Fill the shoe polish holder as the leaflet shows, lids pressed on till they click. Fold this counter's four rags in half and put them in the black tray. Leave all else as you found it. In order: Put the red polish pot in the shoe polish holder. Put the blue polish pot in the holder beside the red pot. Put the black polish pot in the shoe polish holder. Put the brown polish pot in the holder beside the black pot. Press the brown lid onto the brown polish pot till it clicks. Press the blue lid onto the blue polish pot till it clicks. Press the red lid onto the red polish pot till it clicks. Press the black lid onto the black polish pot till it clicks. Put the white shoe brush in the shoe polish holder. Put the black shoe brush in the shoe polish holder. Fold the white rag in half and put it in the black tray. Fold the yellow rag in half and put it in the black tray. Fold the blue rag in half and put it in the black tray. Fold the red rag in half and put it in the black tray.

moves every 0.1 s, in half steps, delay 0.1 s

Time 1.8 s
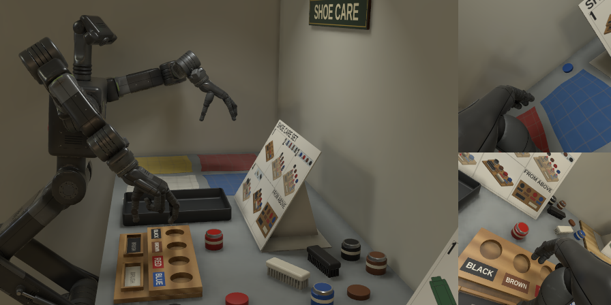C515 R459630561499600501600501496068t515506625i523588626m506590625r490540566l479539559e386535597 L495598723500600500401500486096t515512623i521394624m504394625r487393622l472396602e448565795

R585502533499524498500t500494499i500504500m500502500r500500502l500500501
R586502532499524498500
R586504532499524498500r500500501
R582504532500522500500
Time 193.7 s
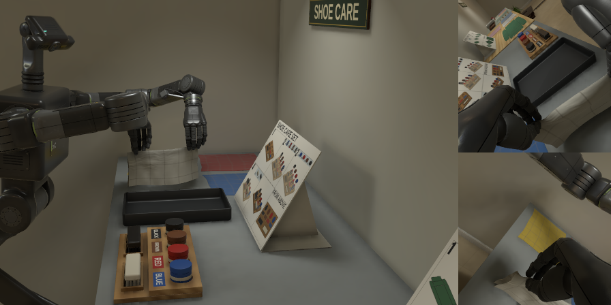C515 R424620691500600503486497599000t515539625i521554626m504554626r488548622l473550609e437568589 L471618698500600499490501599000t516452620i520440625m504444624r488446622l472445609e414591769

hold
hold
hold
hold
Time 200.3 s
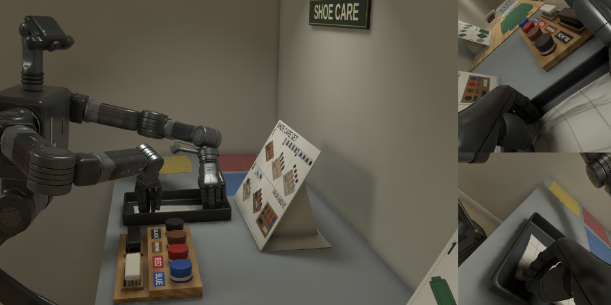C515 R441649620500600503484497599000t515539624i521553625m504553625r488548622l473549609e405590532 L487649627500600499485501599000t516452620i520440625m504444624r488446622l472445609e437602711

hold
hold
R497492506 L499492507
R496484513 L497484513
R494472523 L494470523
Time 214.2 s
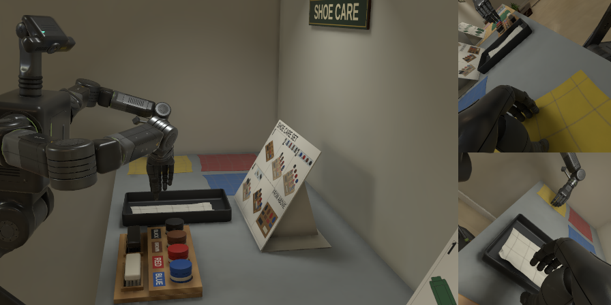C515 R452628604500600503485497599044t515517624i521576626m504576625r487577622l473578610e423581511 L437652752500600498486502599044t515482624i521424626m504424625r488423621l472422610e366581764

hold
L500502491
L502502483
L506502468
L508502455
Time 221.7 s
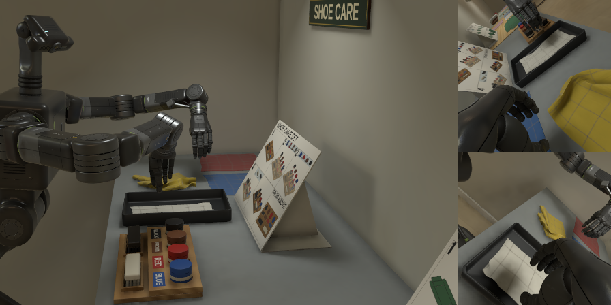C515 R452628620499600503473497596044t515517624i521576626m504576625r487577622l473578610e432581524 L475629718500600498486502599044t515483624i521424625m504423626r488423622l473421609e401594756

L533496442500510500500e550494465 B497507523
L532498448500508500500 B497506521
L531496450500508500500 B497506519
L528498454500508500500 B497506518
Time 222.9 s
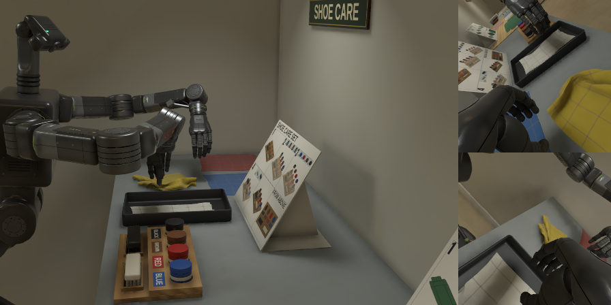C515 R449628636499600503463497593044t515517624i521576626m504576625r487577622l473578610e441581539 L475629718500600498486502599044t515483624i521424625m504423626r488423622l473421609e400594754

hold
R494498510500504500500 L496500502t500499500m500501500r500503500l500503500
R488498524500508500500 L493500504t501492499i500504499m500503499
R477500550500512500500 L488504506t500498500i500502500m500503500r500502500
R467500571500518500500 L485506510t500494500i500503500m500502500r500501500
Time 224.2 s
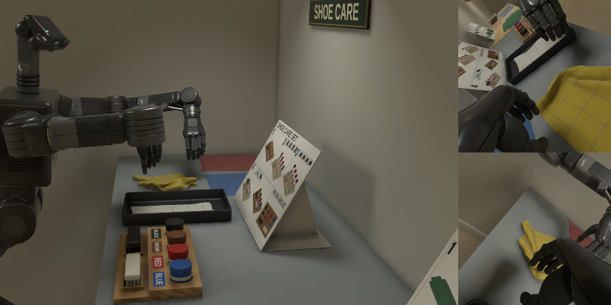C515 R435629671500600503494497600044t515517624i521576626m504576625r487577622l473578610e452572570 L468633723500600498486502599038t515479625i521427625m504427625r488426622l472424609e393596758

R470510590500524500500e501494607 L481508512
R473516588502524499500e497504603 L481508512
R476518589502524499500e491514601 L481508512
R476522589502524499500e485518602 L482508509
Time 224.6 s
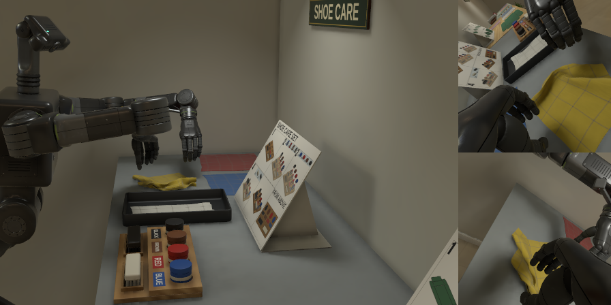C515 R429631689500600502510498599044t515517624i521576626m504576625r487577622l473578610e453571590 L465635726500600498486502599038t515479625i521427625m504427625r488426622l472424609e390597761

R478520592502524499500 L481508512
R477520591502524499500e474548601 L481508512
R478520588502522499500e473574591 L481508512
R479518581502520499500e468584582 L483506511
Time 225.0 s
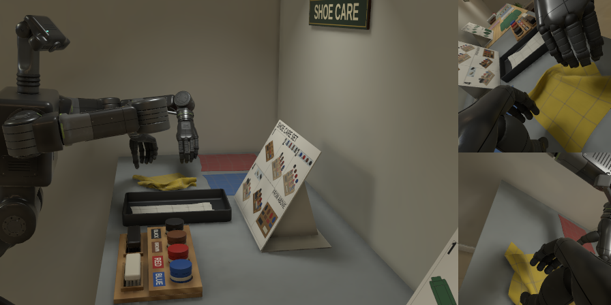C515 R425636707501600502526497597044t515517624i521576626m504576625r487577622l473578610e449576610 L462638729500600498486502599038t515479625i521427625m504427625r488426622l472424609e386598763

R485514562500516500500e470568563 L488506506
R489508540500512500500e475540542 L491500505
R495502516
R497500504502502499500
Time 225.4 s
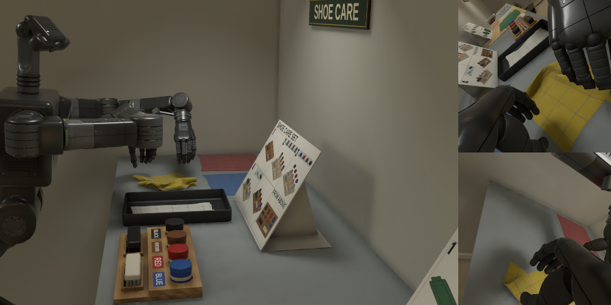C515 R422639721501600502536498593044t515517624i521576626m504576625r487577622l473578610e444588623 L459639731500600498486502599038t515479625i521427625m504427625r488426622l472424609e384598764

hold
hold
L499498498
hold
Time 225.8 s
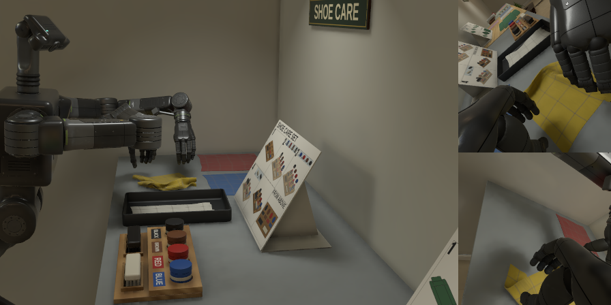C515 R422639722501600503537497593044t515517624i521576626m504576625r487577622l473578610e443589624 L459639731500600498486502599038t515479625i521427625m504427625r488426622l472424609e384598764

hold
R499496494
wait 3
R497502499500498500500t500504500i500497500m500497500r500496500l500499500 L496500497
R496506502500494500500t500506500i500491500m500491500r500491500l500493500 L494504497
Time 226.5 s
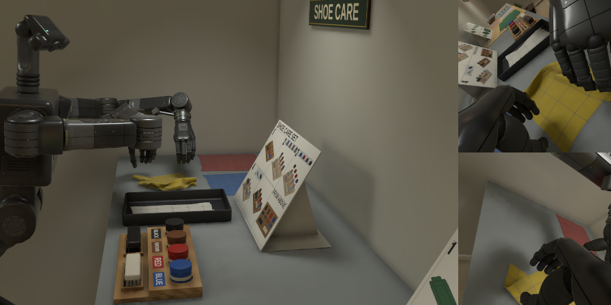C515 R422639721501600503537497593044t515517624i521576626m504576625r487577622l473578610e444589623 L459639731500600498486502599038t515479625i521427625m504427625r488426622l472424609e384598764

R494512505500490500500t500506500i500490500m500495500r500494500l500490500 L488510495
R491516509500484500500t500505500i500494500m500494500r500494500 L484516495
R490520512502482499500t500504500i500497500m500496500r500496500 L481520494
R492522511502482499500t500504500e494530505 L481522494
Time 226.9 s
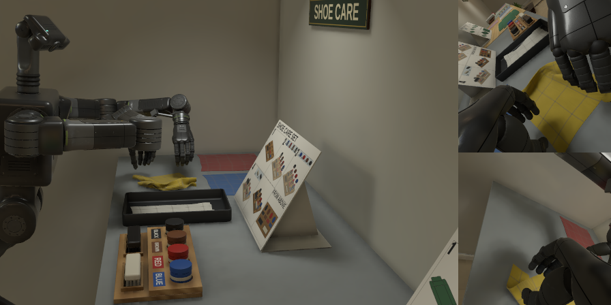C515 R421641722501600502531497595029t515523624i521567626m504569626r487570622l472569610e443590624 L457641731500600498486502599038t515479625i521427625m504427625r488426622l472424609e382599765

R493522508500486500500t500503499i500497499m500499499e493536504 L486522494
R496524505500490500500t501509498i499494499m501497499e491538505 L490524494
R496524502t500501500i499500500m501500500 L494526497
R497526499500498500500 L496524497
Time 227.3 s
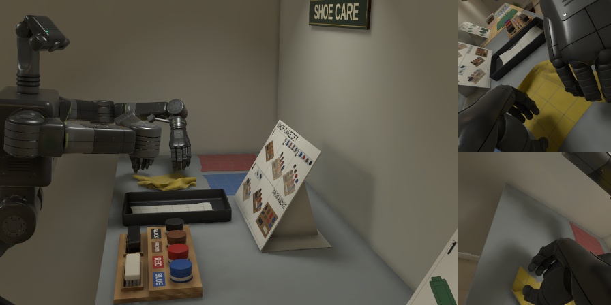C515 R420646725501600503522497598021t515529624i521564625m504565625r487566622l473568610e442596625 L455646730500600498486502599038t515479625i521427625m504427625r488426622l472424609e379601765

R499520498 L499520498
R499512498i501501500 L499512498
R499506498 L499508498
R498506496e496520500 L498506496
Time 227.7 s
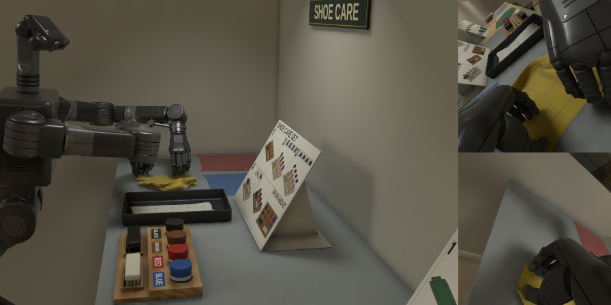C515 R420651725501600503521497598022t515528624i521565625m505566625r487566622l473568610e441599625 L455651730500600498486502599038t515479625i521427625m504427625r488426622l472424609e379603765

R498506496e495528498 L498506496
R499506498e493528499 L498504496
R499504498 L499502498
R499504498 L499504498
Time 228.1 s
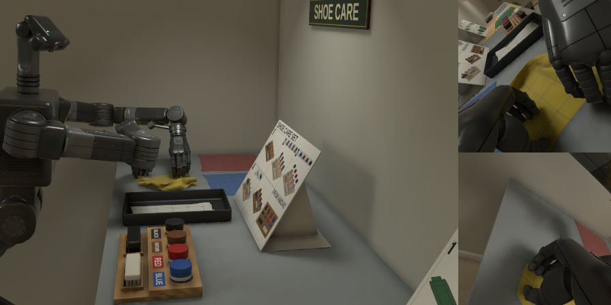C515 R420652725501600503521497598022t515528624i521565625m505566625r487566622l473568610e441603624 L454652730500600498486502599038t515480625i521427625m504427625r488426622l472424609e379603765

hold
hold
Lt500497500i500501500r500505500l500505500
Lt501492499i500504500m500502500r500506500l500506500
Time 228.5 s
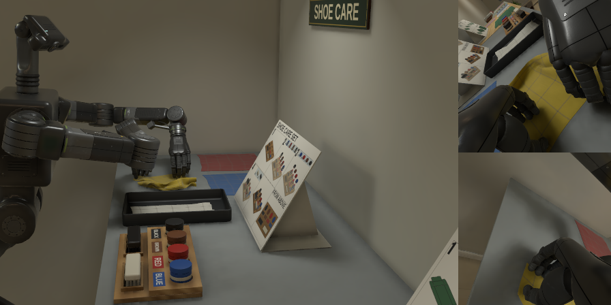C515 R420652725501600503521497598022t514528624i521565625m505566625r487566622l473568610e440604625 L455652730500600498486502599038t515480624i521427625m504427625r488426622l472424609e379603765

Lt501483496i500508498m500504499
Lt502472492i500513497m500507498
Rt501500501 Lt503471491i500513497m500508498r500502500l500502500
Rt501501501 Lt501487496i500507499r500503500l500503500
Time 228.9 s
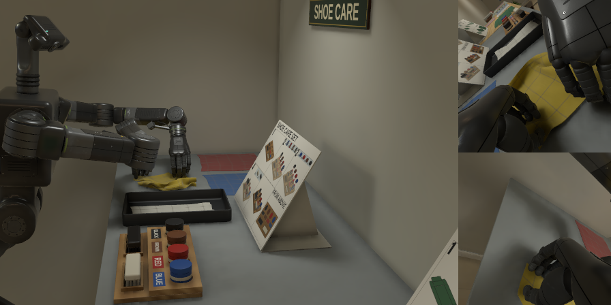C515 R420652725501600502521498598023t515528624i521565625m505566625r487566622l473568610e440604625 L455653730500600498486502599010t516460620i521437623m504431624r488432622l472430609e379603765

Lt499504503i500500501m500503501r500505500l500505500
Rt501500500 Lt499512505i500497502r500505500l500505500
Lr500504500l500504500
Rt501502500i500498500m499498500r500498500l500498500 Lt499508503
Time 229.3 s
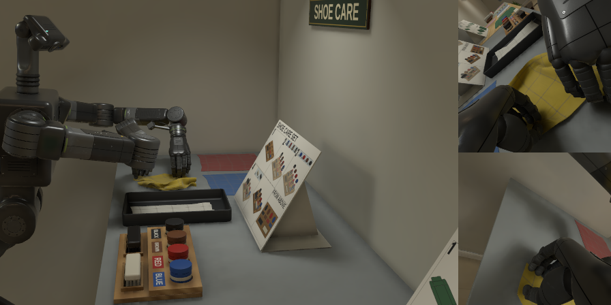C515 R420652725501600502521497598022t515528625i521565625m505566625r487566622l473568610e440604625 L455652730500600498486502599010t516461622i521439624m504435624r488437622l472435609e379603765

Lt499506502i500497501r500499500l500499500
Rt500502500i499500500m499500500r500496500l500495500 Lm500499501r500499500l500499500
Rt501509498i499497499m500498499r500494500l500494500 Lt500499500i500501500m500500501r500502500l500502500
Rt500503499i500498500m500498500r500499500l500499500 Lt500495499i500503500m500502500
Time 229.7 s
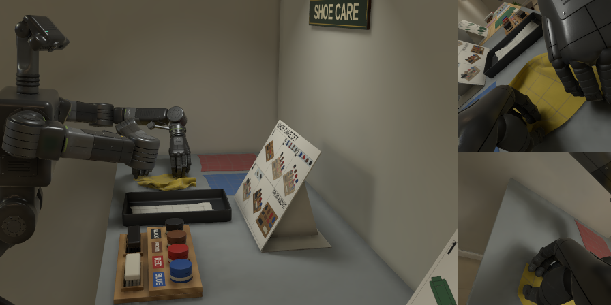C515 R420652725501600502521497598020t515529625i521564625m503564625r487563622l472565610e440604625 L455652730500600498486502599014t516465623i521438625m504435625r488438622l472436609e379603765

Rt501507498i500498500r500497499l500497500
Rt501513496i500496499m501498499 Lt500498500i500501500r500502500l500501500
Rt502519495i500493498m501497499r500497500 Lt500501501l500502500
Rt500499500i500501500m500500501r500499500l500500499 Lt500497499i500503499m500502499r500502500
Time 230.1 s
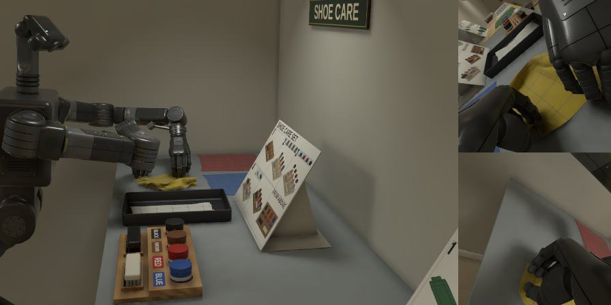C515 R420652725501600502521498598010t515536623i521560624m504562624r487560621l472561610e440604625 L455652730500600498486502599008t516461623i521440625m504436625r488441622l472439609e379603765

Rt500501500i500499500m500498500r500497500l500498500 Lt501490497i500506498m500504499
Rt501508497i500494498m500496499l500497500 L497500499502500499500i500507498
Rt502515494i500491497m500495498 Lt501494498
Rt501511496i500494498m500496499r500498500 Lt500497499m500502500r500501500l500501500
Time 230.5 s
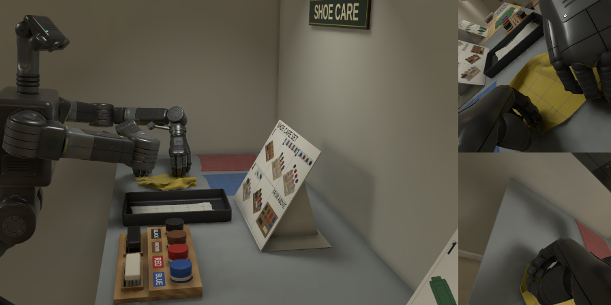C515 R420653725501600503521497598000t516544621i521555623m504558624r487557621l472559609e440604624 L455652730500600498486502599002t516456622i521441624m504439624r488442622l472440609e379603765

Rt499488504i500505502m500503502r500504500l500505500 Lt500499499i499504499
Rt499488504i500506502r500501500l500501500 Lt501492497i499507498m500503499r500501500l500502500
Rt500496502i500502501m500501501r500498500l500498500 Lt501487494i499510497m500505498r500501500
Rt500497502i500501501m500500501r501500500l501500500 Lt502486494
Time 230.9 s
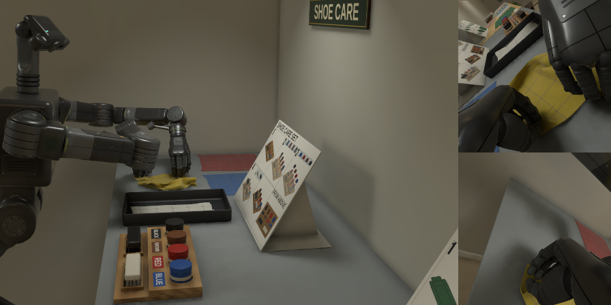C515 R420652725501600503521497598005t515538623i521559625m504558625r487558621l472560609e440604624 L454652730501600498486502599001t516457622i521442624m504440624r488443622l472442609e379603765

Rt500501500r500498500l501498500 L500500500
Rt501509497i500495498m500497499r500498500l500498500 Lr500501500
Rt502514495i499492497m500496498r500497500l500496500 Lt501488495i500509497m500503499
Rt501510497i500495499 Lt501489496
Rt501507497i500496499r500499500 Lt502486494i500510496m501504499
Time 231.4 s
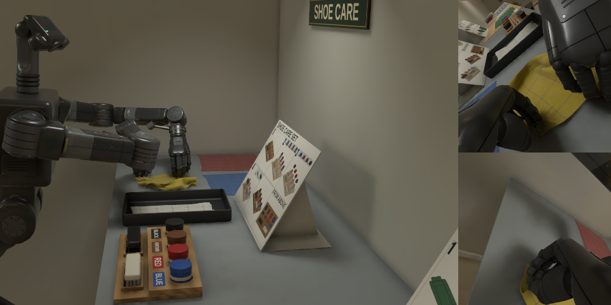C515 R420652725501600503521497598000t516545621i521555624m504556624r487555621l472557610e440604624 L454652730500600498486502599000t516457622i521442625m504441624r488444622l472442609e379603765

Rt502514494i500492497m500497499r500499500 Lt503479490i499515495m501506498l501501500
Rt499491503i500502501m500503502r500502500l500503500 Li499515494r500501500
Rt500499501i499499500m500501501r500499500l500499500
Rt500492503i500501501m500502501r500502500l500503500 Lm500506498l500501500
Rt501500500i500501500m500501500r500498500l500498500 Lt502481491i499514495r500501500
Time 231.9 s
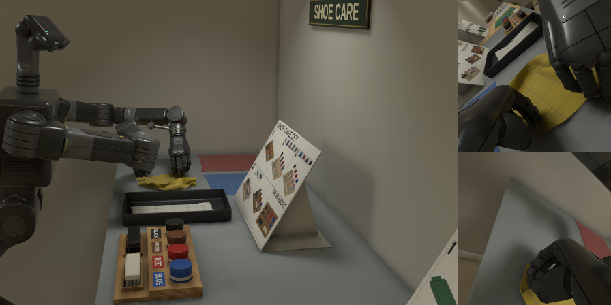C515 R420652725501600503521497598000t515543622i521555624m504555624r488555621l473557610e440604624 L454652730500600498486502599000t516456622i521442625m504441624r488445622l473443609e379603765

Rt501506498i500497499m500499500r500498500 Lt502482492i499513495
Rt501510496i500496498m500497499l500497500 Lt502483492m500505498
Rt501508497 Lt502484493i499512496
Rt501505498i500497499m500499500 Lt501485493
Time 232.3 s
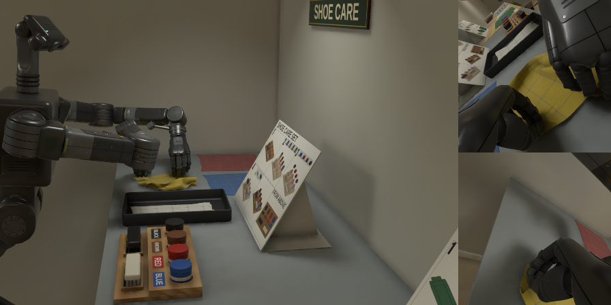C515 R420652725501600503521497598000t515546622i521555624m504554624r488552622l472554610e440604624 L454652730500600498486502599000t516456622i521442625m504441625r488446622l473444609e379603765

Rt500492503i500501502m500502502r500504500l500504500 Lt501486494
Rm500502501 Li500511496
R499498498m500502501 L500500500t501487495
R499496498t500496501i500502501 L500496500m500504499l500501500
R499492498t500496501 L500492500t501488495i499510497
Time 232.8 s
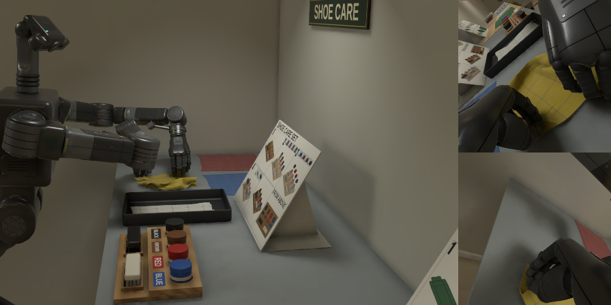C515 R420652725501600503521497598000t515541624i521554625m504555625r488556622l472558610e440604624 L454652730500600498486502599000t516457622i521442625m504441625r488446622l473444609e379603765

R499488498t500496501i500503500 L500488500r500501500
Rt500498501i500501500 Lt501489496
Rt500501500 Lt501490496i500509497
Rt500501500i500499500 Lt501491497
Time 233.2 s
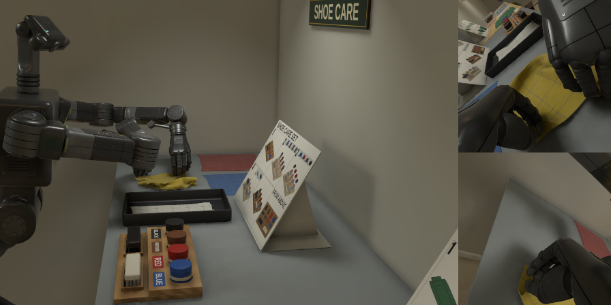C515 R420651725501600503521497598004t515537625i521557626m504556625r488556622l472558610e440603624 L455651730500600498486502599000t516457623i520443625m504441625r488447622l472445609e379603765

R499496498 Lt501492498i500507498m500503499
R499494498 Lt500493498
R499488498 Lt500494498r500501500l500501500
R498482496 Lt500495498i500506498
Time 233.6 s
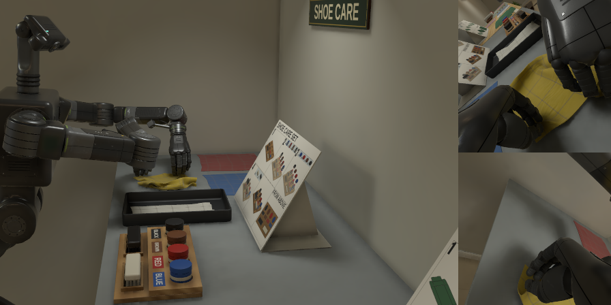C515 R420650725501600503521497598003t515537625i521556626m504556625r488556622l472558610e441603624 L455651730500600498486502599000t516457623i521442626m504441625r488447622l472445609e379603765

R497476495t500497500i500503500m500503500r500503500l500503500 Lt500498499i500505498m501502499
R497474495t500492500i500509500m500509500r500509500l500509500 Lt500499500i500504499
R499472494t500487500i500514500m500513500l500509500
R500474491t500487500i500513500m500513500r500512500l500512500
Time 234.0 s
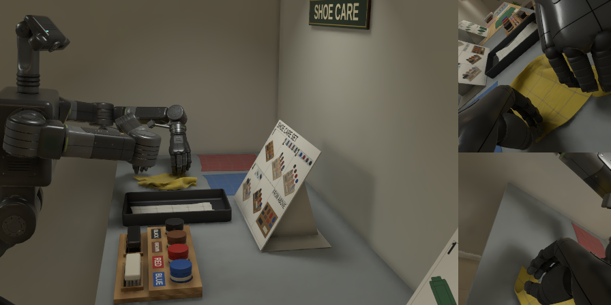C515 R420646725501600503521497598013t515533625i521561626m504561625r488562622l472564610e441601624 L455651730500600498486502599001t516459624i521443626m504442625r488448622l472446609e379603765

R501476488r500509500l500509500
R499482489r500507500 Lt499499499r500501500l500501500
R498488492 Lt499499500i500502499
Lt499500500
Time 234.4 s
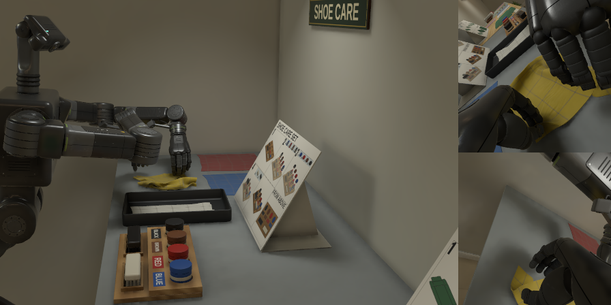C515 R420642723501600503521497598034t515522625i521572626m504572625r488572622l472574610e442599623 L455651730500600498486502599001t516459624i521444626m504442625r488448622l472446609e379603765

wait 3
Lm500500501
hold
Lt501500500
Lt501500500
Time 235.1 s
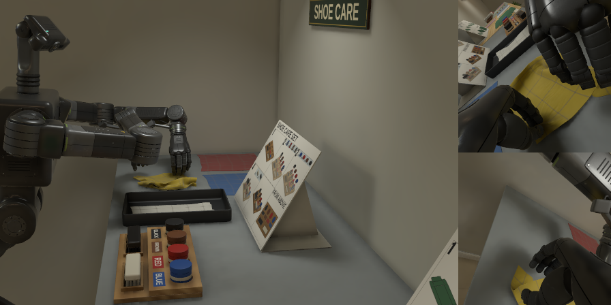C515 R420642723501600503521497598035t515522625i521572626m504572625r488573622l472574610e442599623 L455651730500600498486502599002t515460624i521445625m504443626r488449622l472447609e379603765

Lt500499500
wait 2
R500500496
R500502496
R500508491
R499514489
R501520488
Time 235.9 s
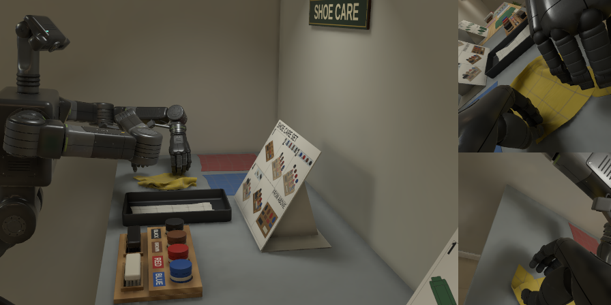C515 R420644722501600503521497598035t515522625i521572626m504572625r488573622l472574610e442600623 L455651730500600498486502599002t515460624i521445625m504443626r488449622l472447609e379603765

R500524491
R501524493
R499522494
R498518496
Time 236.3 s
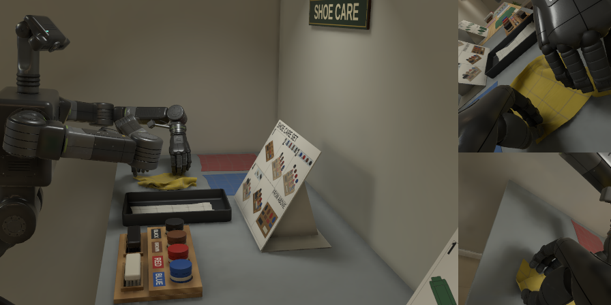C515 R421648721501600503521497598035t515522625i521572626m504572625r488573622l472574610e443602621 L455651730500600498486502599002t515460624i521445625m504443626r488449622l472447609e379603765

R497512499
R499508498
R499508498
R499506498
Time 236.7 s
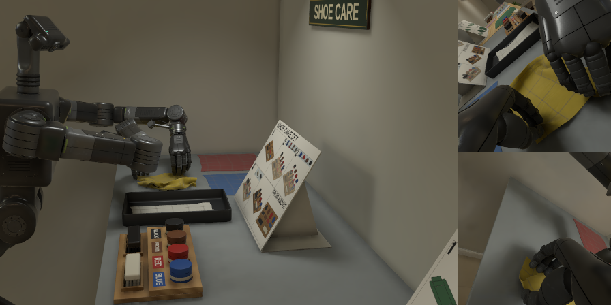C515 R421651721501600503521497598035t515522625i521572626m504572625r488573622l472574610e442604621 L455651730500600498486502599002t515460624i521445625m504443626r488449622l472447609e379603765

R499504498
hold
R498502496t500502500i500498500m500498500r500497500l500498500
hold
Rt500504500i500498500m500499500r500499500l500500499
